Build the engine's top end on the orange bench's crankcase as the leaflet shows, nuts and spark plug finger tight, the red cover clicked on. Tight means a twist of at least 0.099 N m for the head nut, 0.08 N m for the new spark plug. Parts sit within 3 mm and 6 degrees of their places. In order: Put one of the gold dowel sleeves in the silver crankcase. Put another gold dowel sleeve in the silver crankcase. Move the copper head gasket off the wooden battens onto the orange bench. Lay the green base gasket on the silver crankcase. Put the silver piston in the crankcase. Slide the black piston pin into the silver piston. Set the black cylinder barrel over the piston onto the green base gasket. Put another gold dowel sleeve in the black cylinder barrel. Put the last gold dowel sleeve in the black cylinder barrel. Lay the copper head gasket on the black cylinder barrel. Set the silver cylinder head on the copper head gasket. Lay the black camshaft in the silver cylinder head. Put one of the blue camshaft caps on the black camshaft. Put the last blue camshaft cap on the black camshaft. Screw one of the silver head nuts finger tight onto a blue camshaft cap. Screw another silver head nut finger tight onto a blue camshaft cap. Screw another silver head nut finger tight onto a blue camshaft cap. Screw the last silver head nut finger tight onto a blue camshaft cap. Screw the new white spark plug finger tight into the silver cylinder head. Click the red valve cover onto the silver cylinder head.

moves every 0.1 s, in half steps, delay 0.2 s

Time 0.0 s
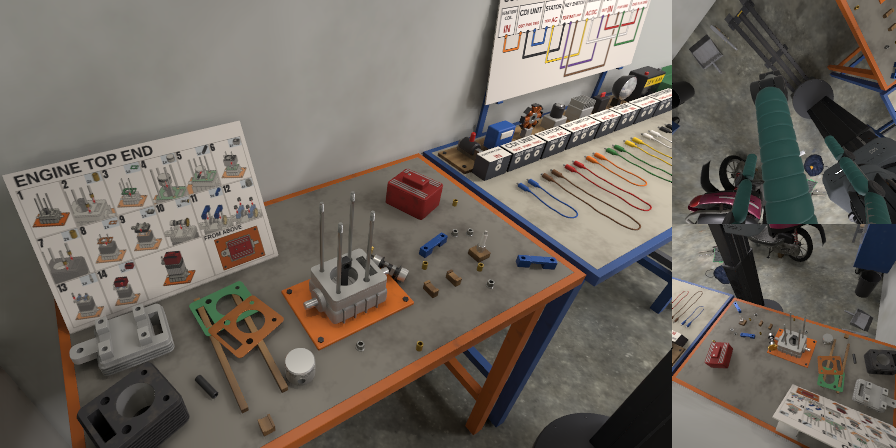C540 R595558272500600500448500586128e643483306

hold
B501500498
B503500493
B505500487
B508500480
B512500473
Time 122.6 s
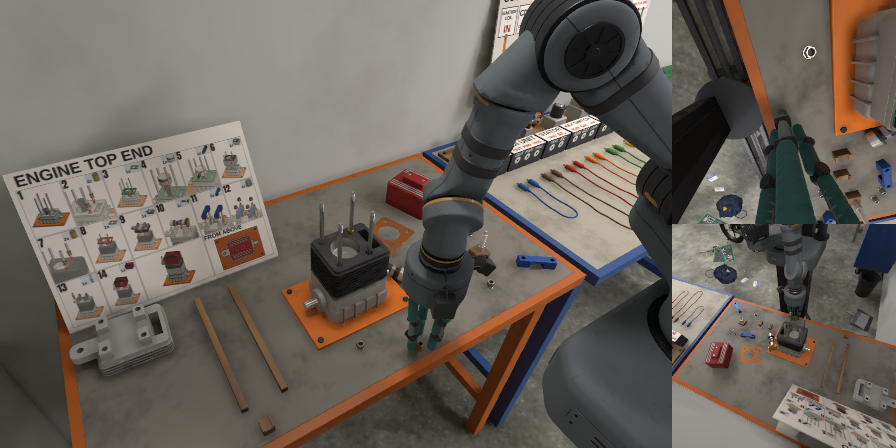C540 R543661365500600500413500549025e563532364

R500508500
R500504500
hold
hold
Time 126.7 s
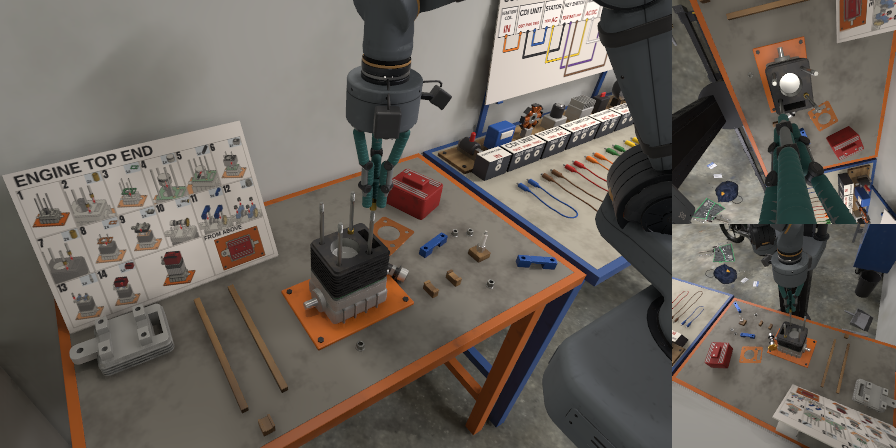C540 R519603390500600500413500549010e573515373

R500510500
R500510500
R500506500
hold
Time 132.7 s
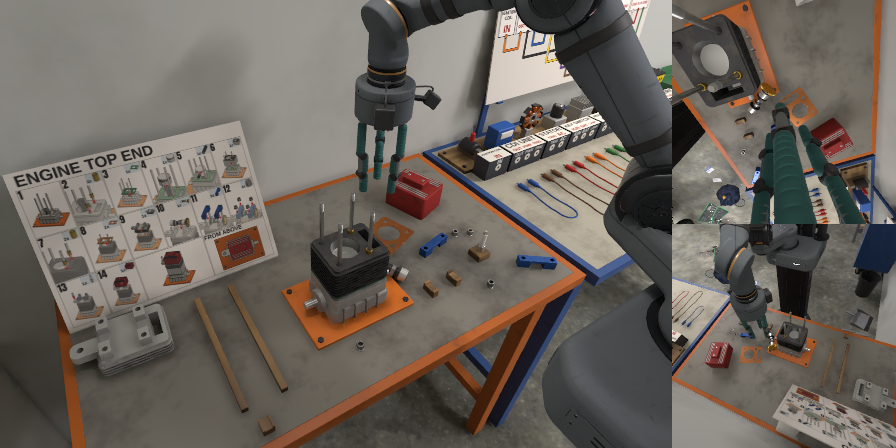C540 R524618425501600499417501556045e568527392

R505590556501504503500
R505590556503504503500
R508590555503504503500e492568544
R506586552502504501500e495572539
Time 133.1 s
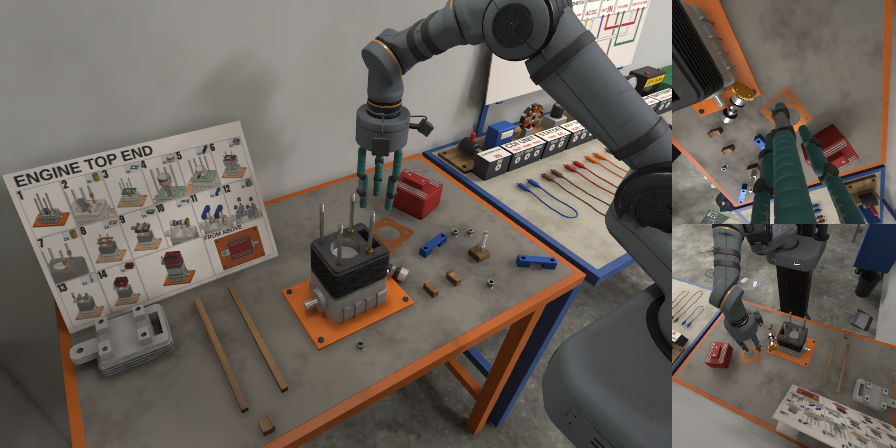C540 R526640439501600499420501559045e565538402

R506580548502504501500
R503562536
R501540524
R497518512
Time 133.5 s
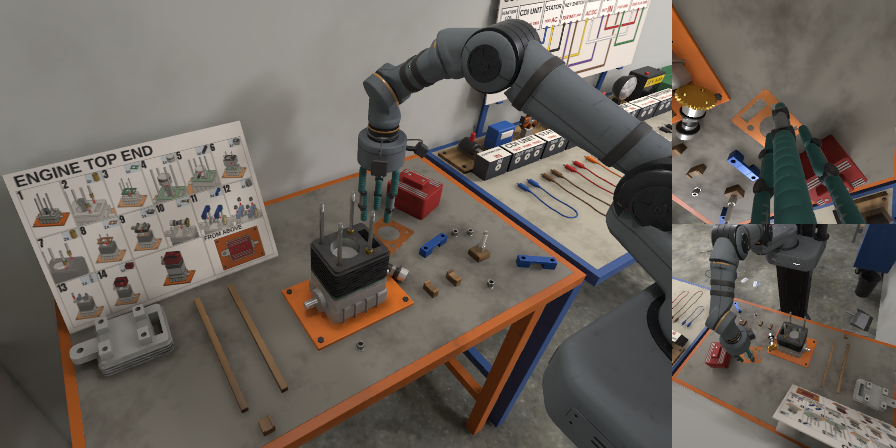C540 R528658449501600499421501562045e563554412

R497506503502502501500
R498500499
hold
R500500500
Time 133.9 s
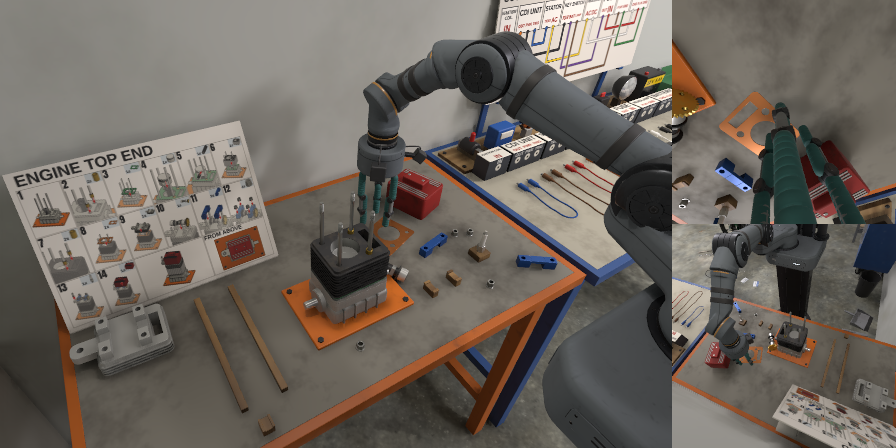C540 R528662452500600500422500562045e562559414

R500506500
R500510500
R500512500
R500510500
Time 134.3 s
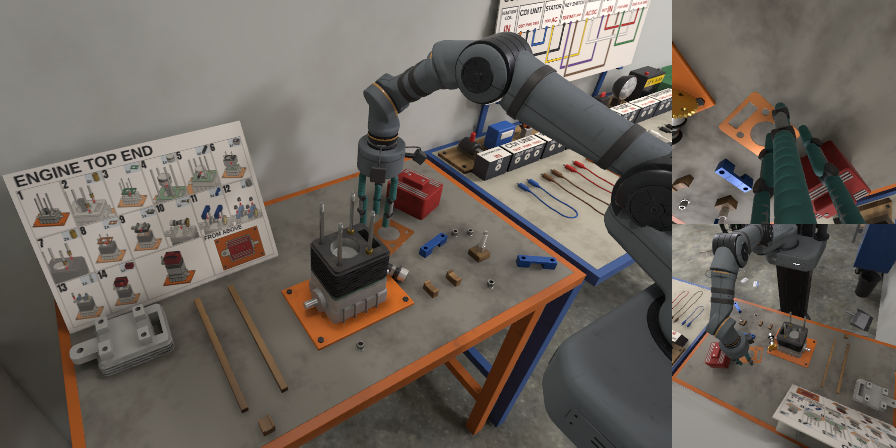C540 R528663452500600500422500562045e562559414

R500510500
R500512500
R501512498
R501512498
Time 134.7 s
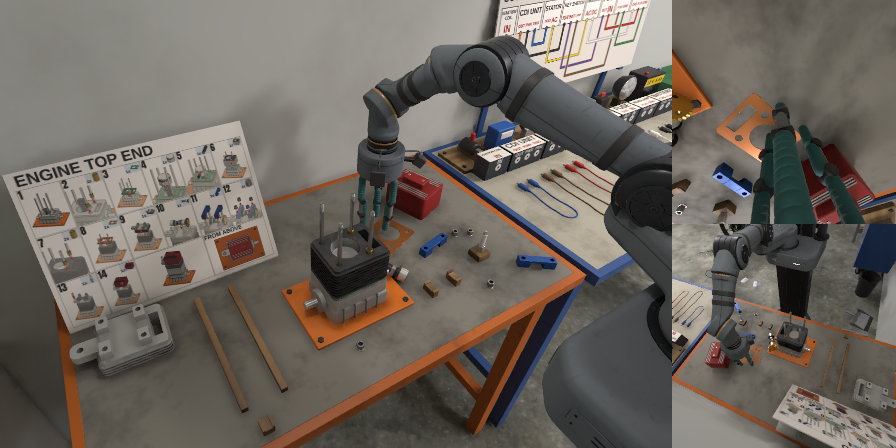C540 R528665452500600500422500562045e562560414

R500510500501500503500
R500500500500500500500
hold
hold
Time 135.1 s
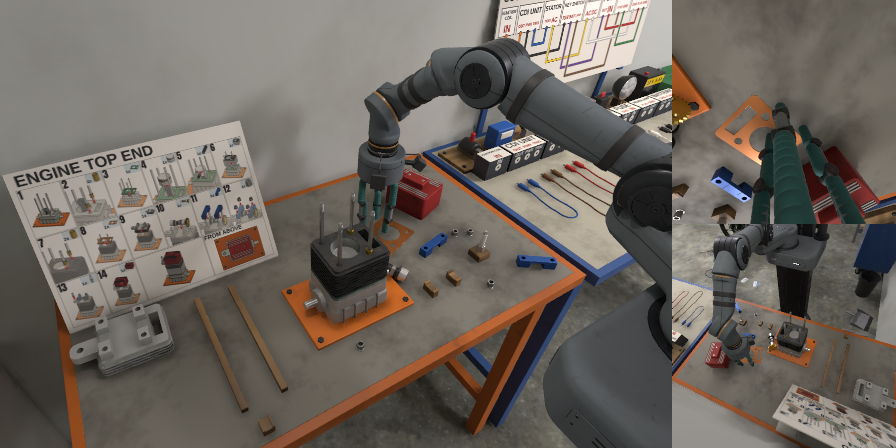C540 R528666451499600500422499563045e562561414

hold
hold
hold
R499502502500500500460
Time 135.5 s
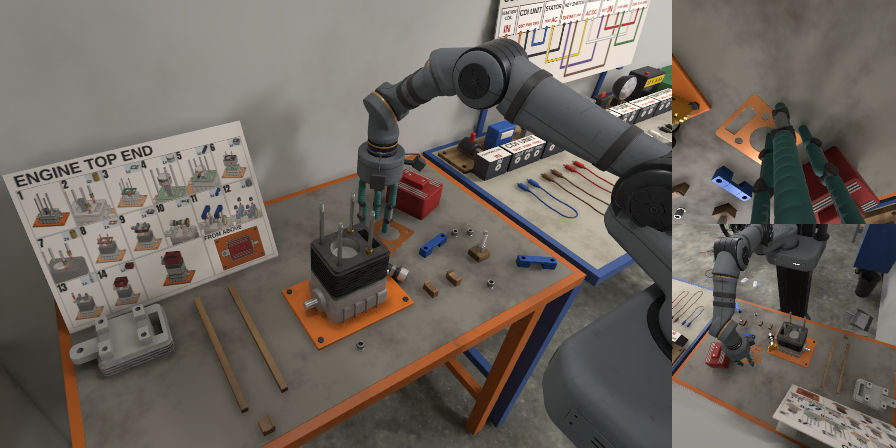C540 R528666451500600500422500563045e561561414

R499504502502500501460
R499504502502500501460
R499504502500500500460
R497504501500500500465
hold
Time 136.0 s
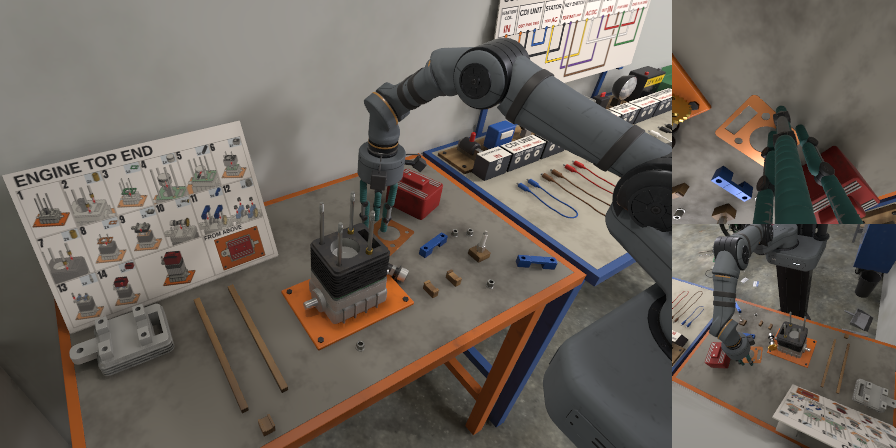C540 R528666451500600501422500563031e562561414

hold
R498496499
R498484499
R501460498500506500500
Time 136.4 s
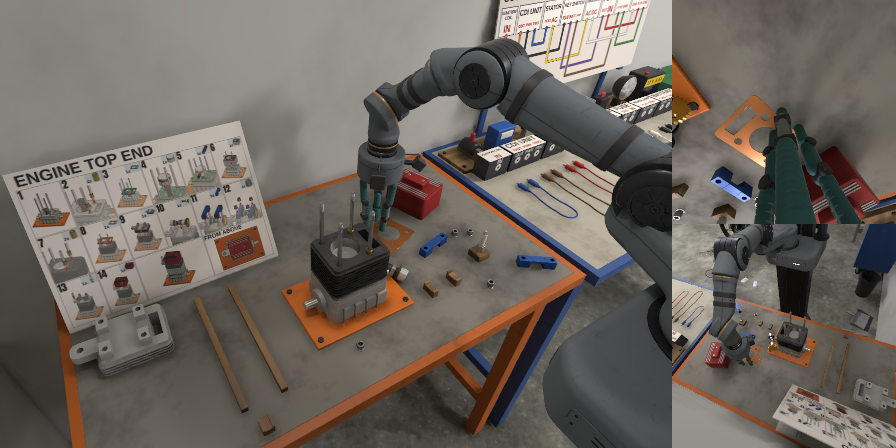C540 R528666451500600501422500563030e562561414

R502436494500514500500
R500416489500526500500
R497406481498542499500
R496402472498562499500
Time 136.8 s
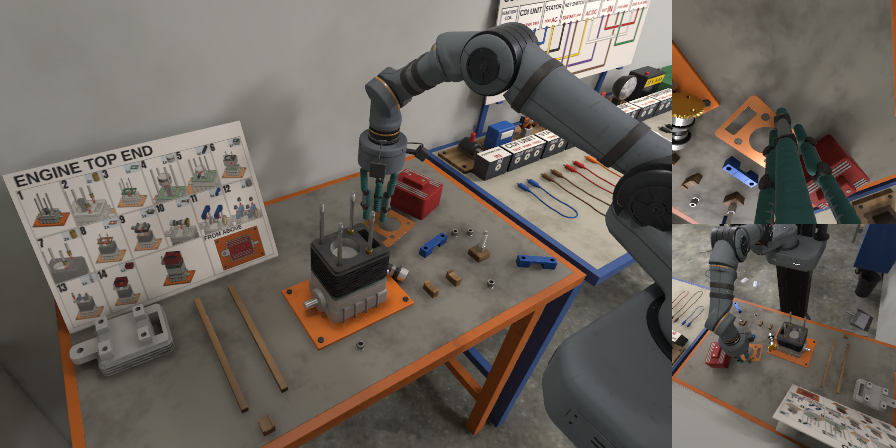C540 R528656451499600501427499568029e563555413

R497402466498578499500
R496402462498588499500
R495402459498592499500
R495402459498594499500
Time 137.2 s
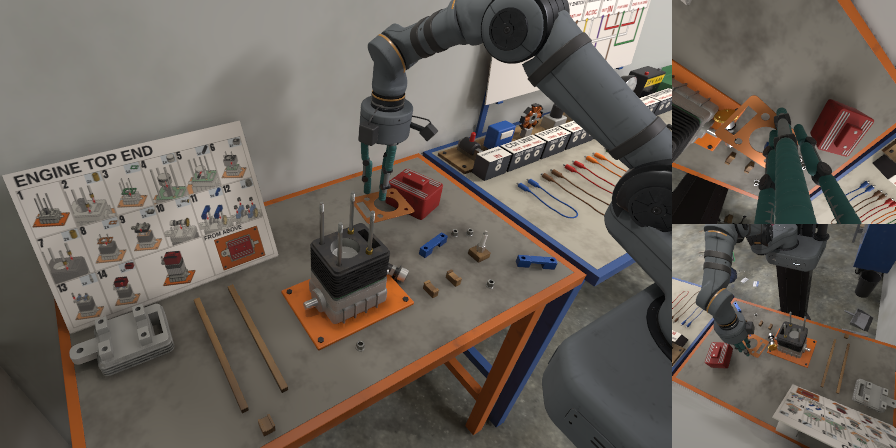C540 R527635445499600501468498595029e566541406

R495402459498596499500
R495404461498596499500
R495412461498596499500
R495430459498596499500
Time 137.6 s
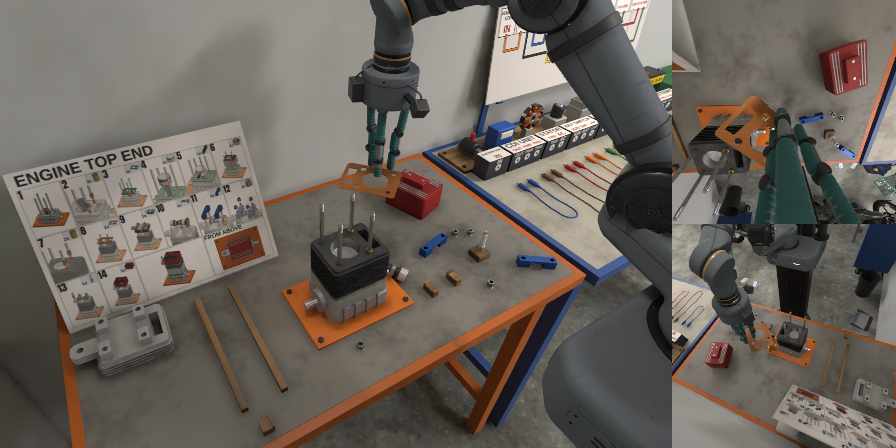C540 R526614436499600502536499593029e569528397

R495450459498596499500
R495474459498596499500e503486477
R495492461498596499500e503490482
R496498462498596499500
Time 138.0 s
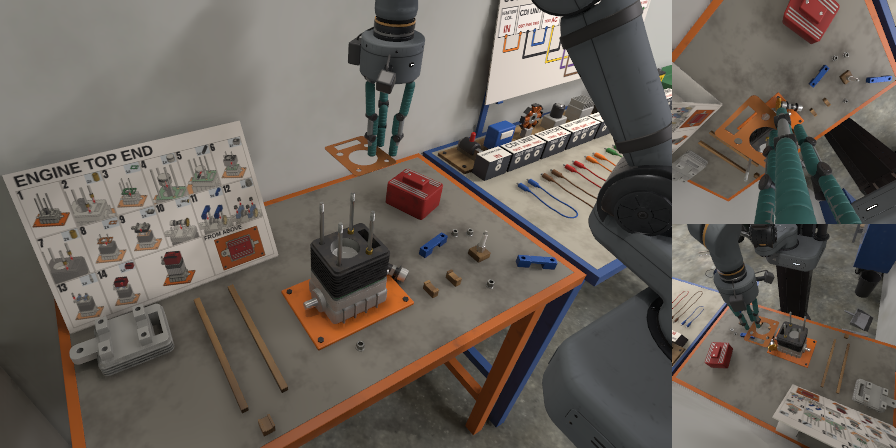C540 R525600428500600501589500546029e570521390

R495498459500596500500
R495500459500596500500
R495502459500594500500
R496504464500590500500
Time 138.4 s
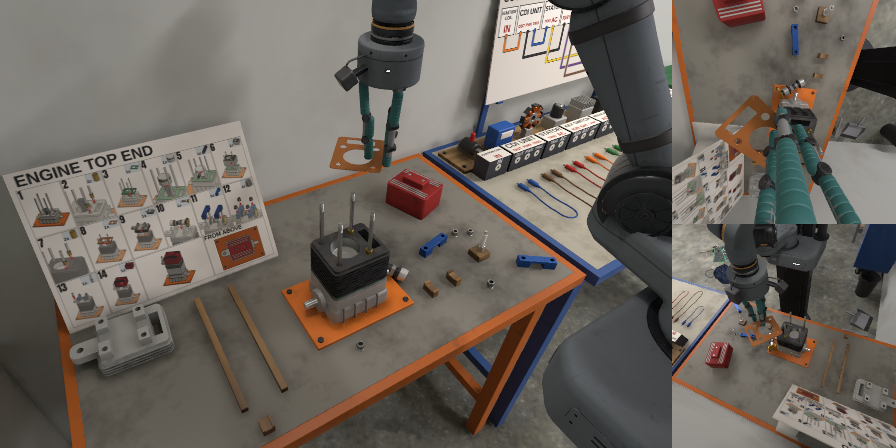C540 R524600419501600501597499476029e570518385

R497508466500584500500
R496512472500566500500
R497510481500544500500
R499506491500520500500
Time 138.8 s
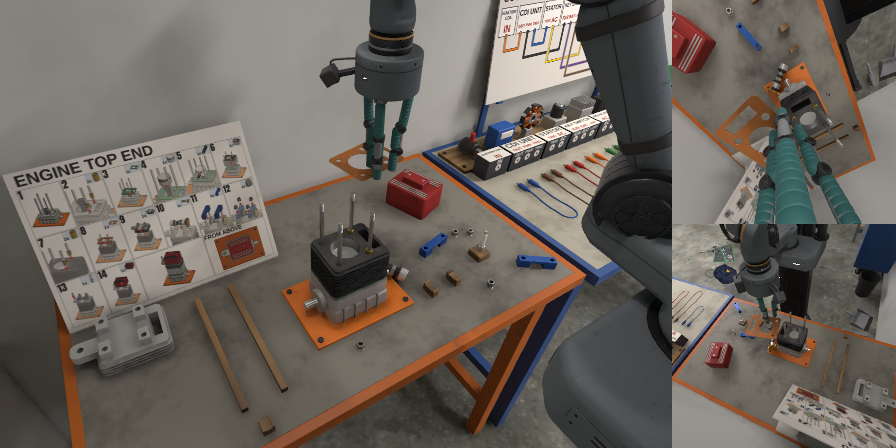C540 R523602411501600500563499422029e570516380

R501502498499506502500
hold
R500498500500500500500
hold
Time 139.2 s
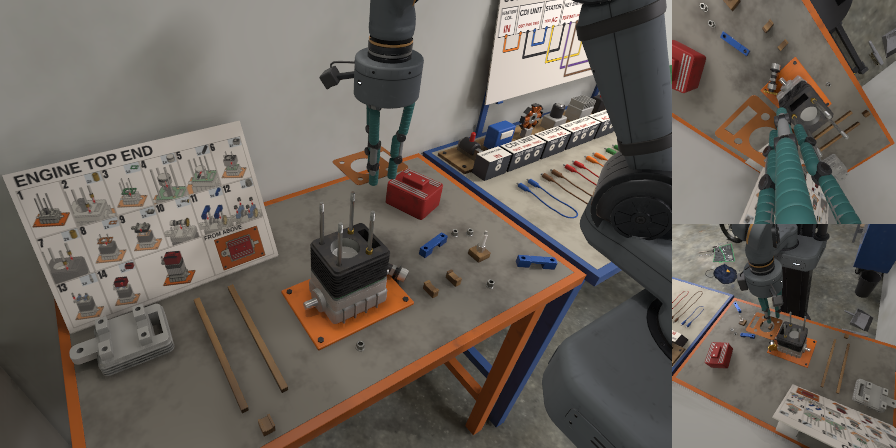C540 R523603410501600500552499414029e570515379

hold
R496500488
R493500475
R487500453502502501500
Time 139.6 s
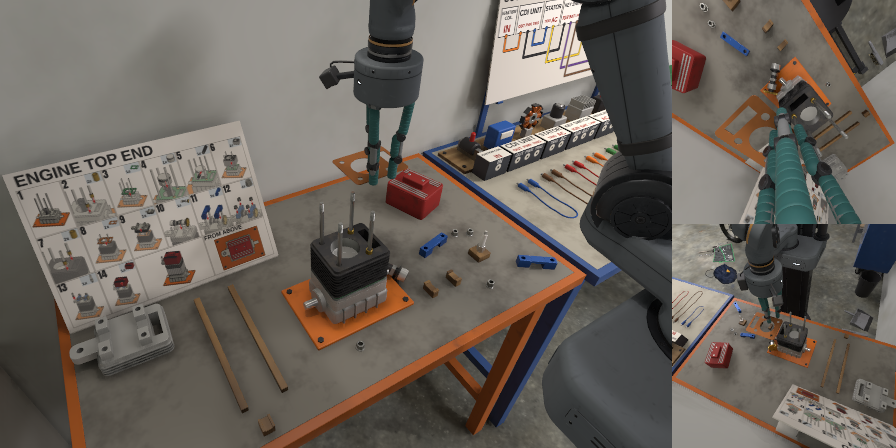C540 R522603410501600500552499414029e570515379

R480500438
R476500427
R475502425
R479504431
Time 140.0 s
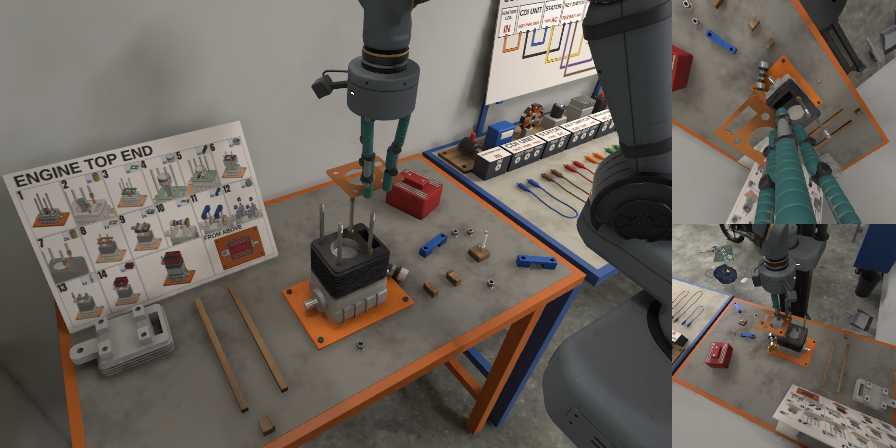C540 R520603401500600500551500414029e570514374

R482508443497500501500
R489508463
R494506482
R498504495
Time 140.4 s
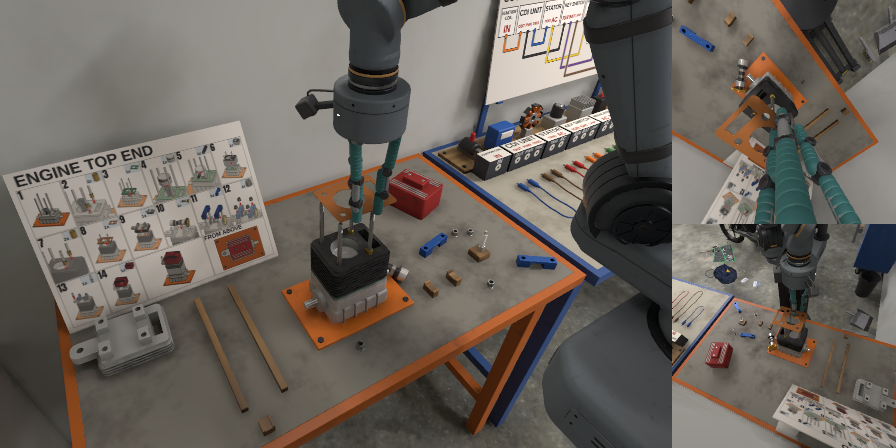C540 R514604385500600500551500414029e567512368

R499502497
hold
R500498500502500501500
hold
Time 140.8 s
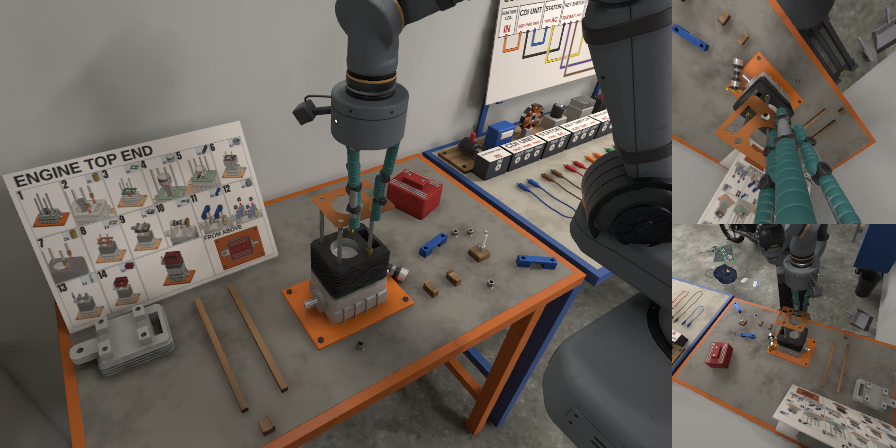C540 R514605384500600499551499414029e567512367

hold
R500500500
R500504500
R500508500
R500510500
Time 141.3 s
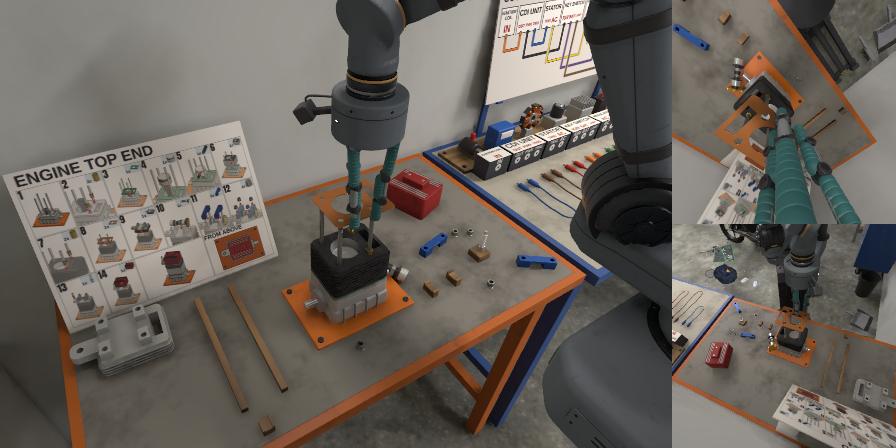C540 R514605384500600500551500414029e567512367

R500508500
R500508500
R502508501
hold
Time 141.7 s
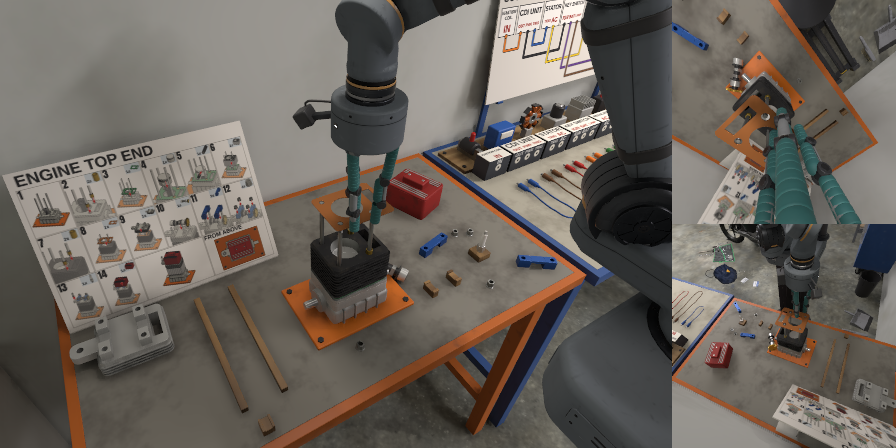C540 R514607384500600500551500414029e566513367

R500502500
hold
hold
R500508500
R500520500
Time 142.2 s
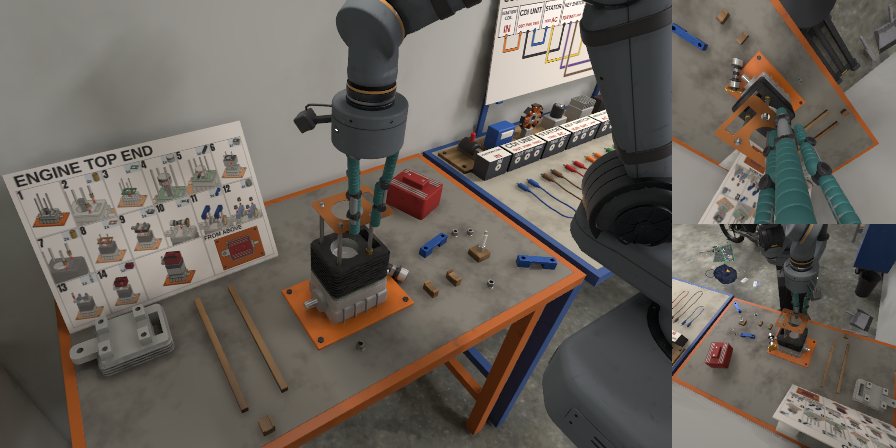C540 R514608384500600500551500414029e566513367

R500538500
R500552500
R500558500499500502500
R500556500
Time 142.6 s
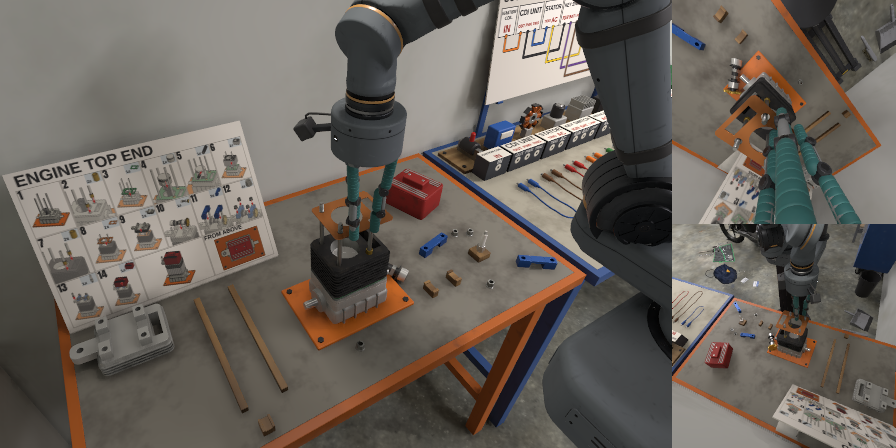C540 R514613384500600500551500414029e564514368

R500544500
R500528500e492514510
R500512500
hold
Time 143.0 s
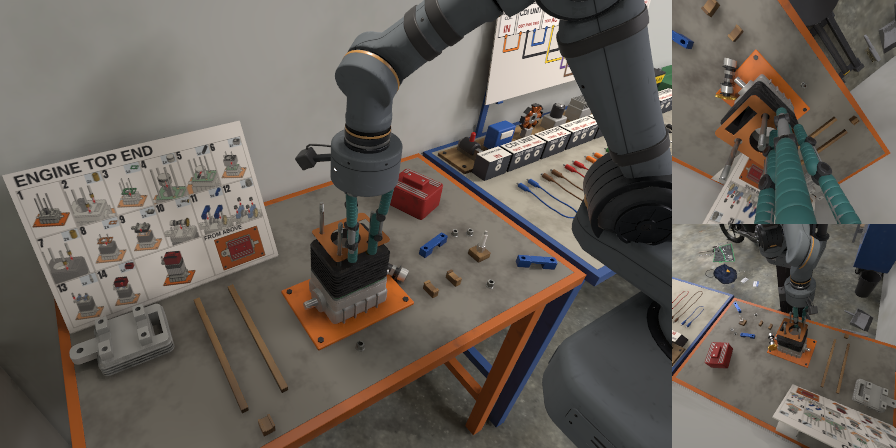C540 R514625384500600499551500414029e560517369

hold
hold
R500500500
R500504500498498499500
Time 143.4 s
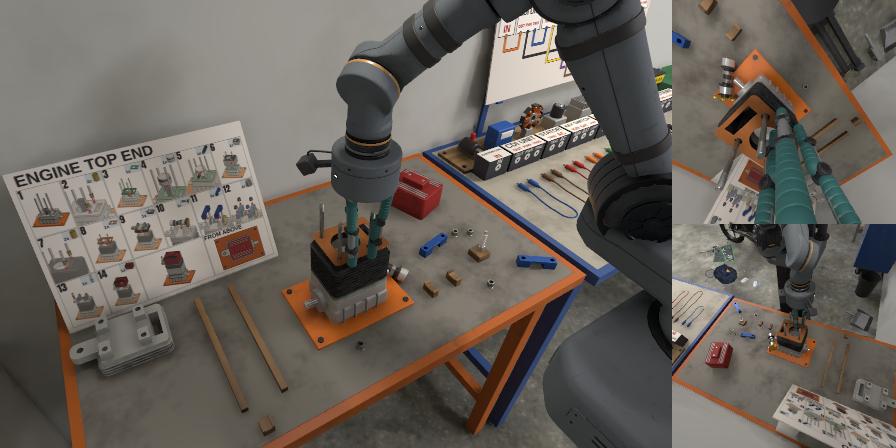C540 R514626384499600500551500414029e560518370

R501508498
R500512500501500498500
R500512500
R500510500
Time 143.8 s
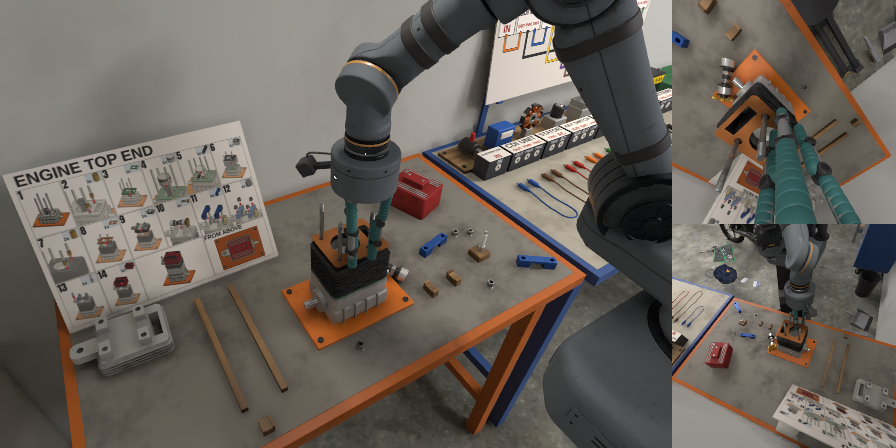C540 R514627384500600499552499414029e559518371

R500510500
R500508500
hold
R500500500
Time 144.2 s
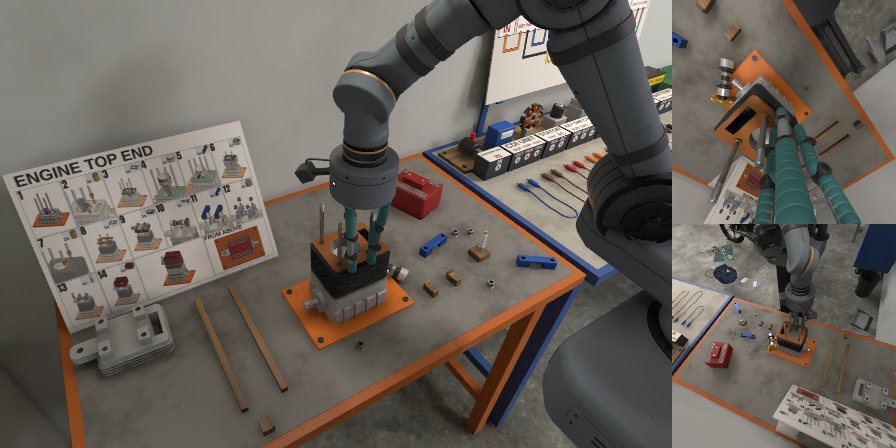C540 R514630384500600499551499414029e558519371

hold
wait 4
R501500498500500500515
R501500498500500500505
hold
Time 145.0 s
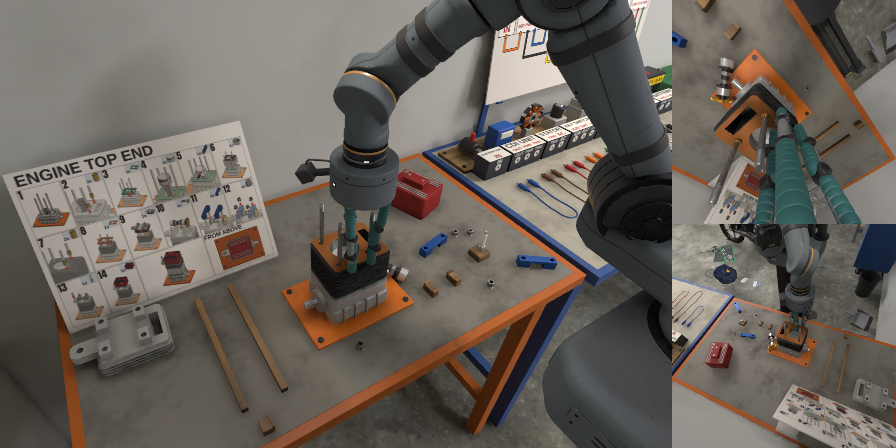C540 R514630384500600500551500414029e558519371

hold
hold
hold
R500494500
R499486502
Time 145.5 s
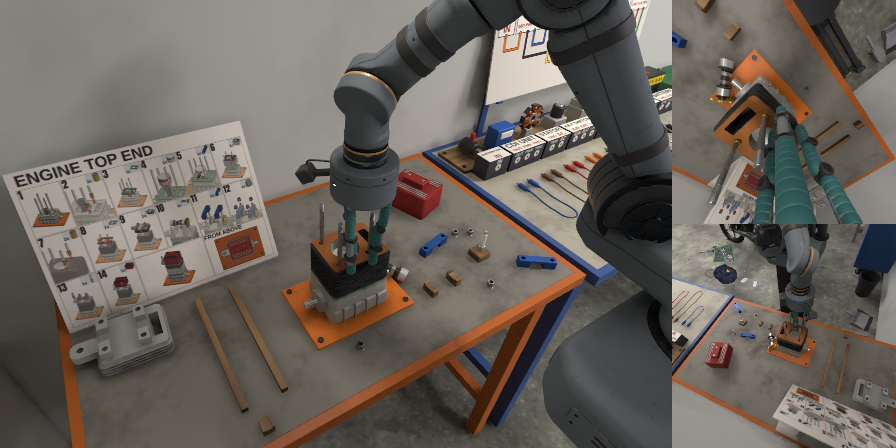C540 R514630383500600499551500414034e558519371

R499470502
R499454502
R500436500
R500426500
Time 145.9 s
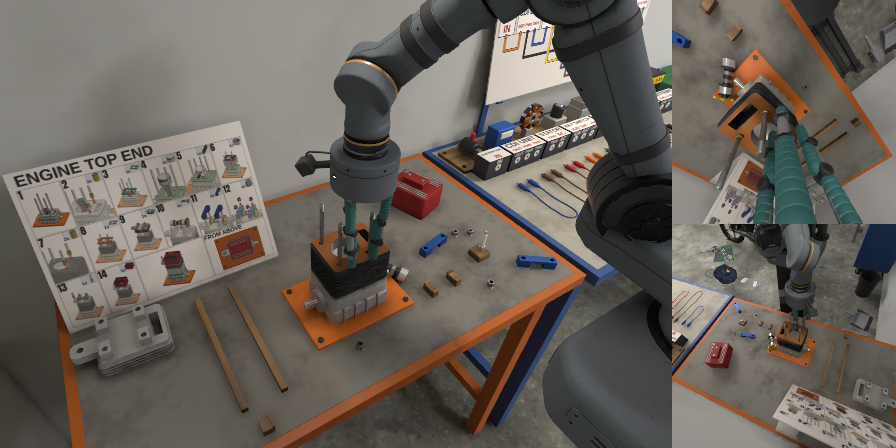C540 R514625384500600499551500414034e559518370

R499424502
R500430500498500499500
R500446500
R500466500
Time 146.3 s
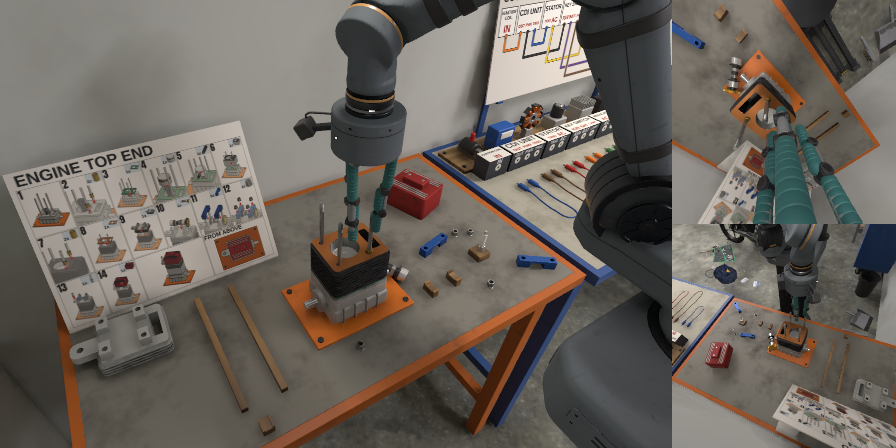C540 R514609384499600499552500414034e565514368

R500484500
hold
hold
hold
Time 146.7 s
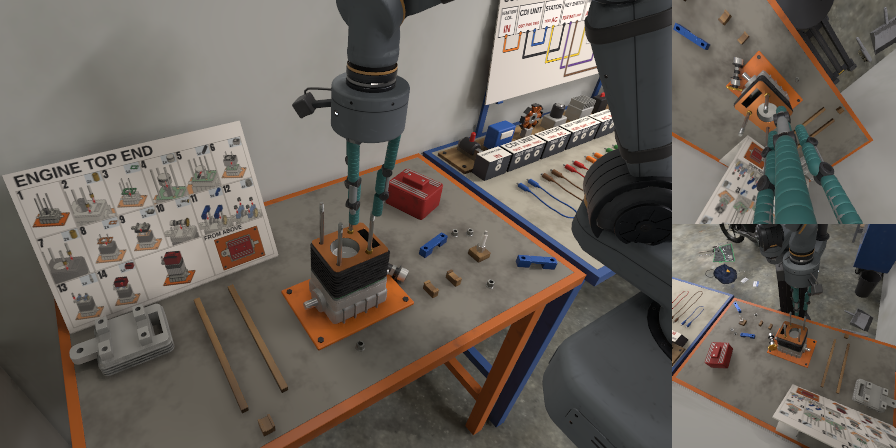C540 R514603384500600499551499414034e567512367

hold
B499506500
B499517500
B500529500
B500540500
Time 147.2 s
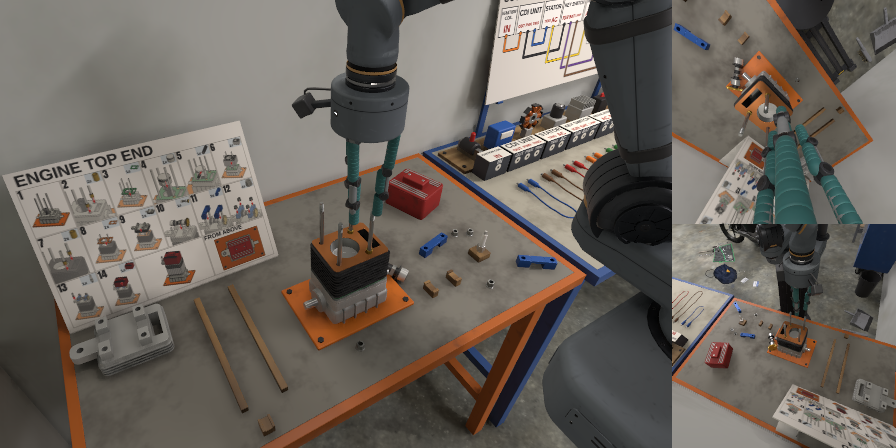C540 R514603384500600499551499414034e567512367

B500549500
B500557500
B499562499
B499565499
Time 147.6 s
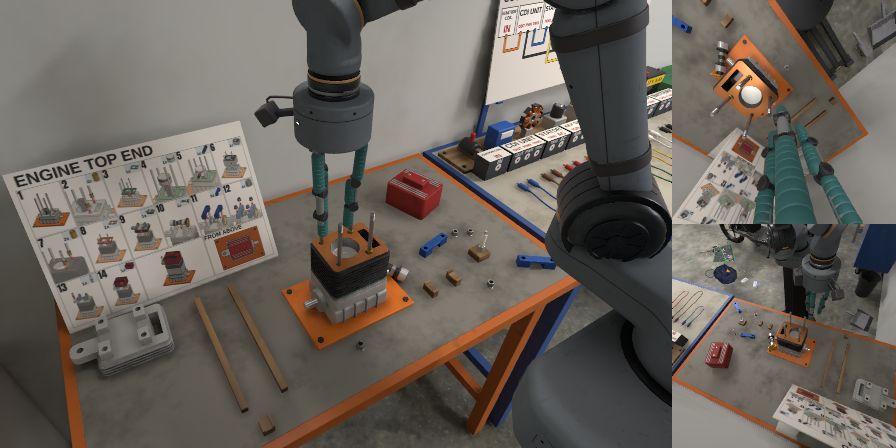C540 R500603375500600499551499414034e553512359

B500565500
B500563500
B500560500
B500554500
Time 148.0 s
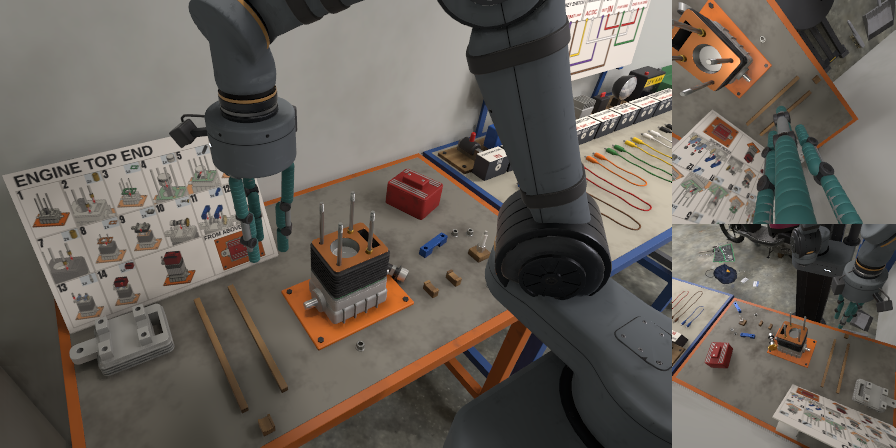C540 R476603361500600499551499414034e529512344

B499546500
B499536500
B500525500
B500513500
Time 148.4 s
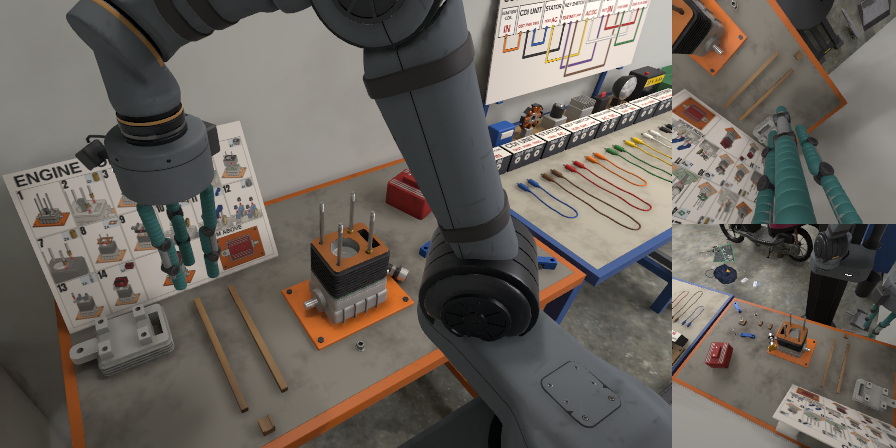C540 R457603350500600499551499414034e509512332

hold
hold
hold
hold
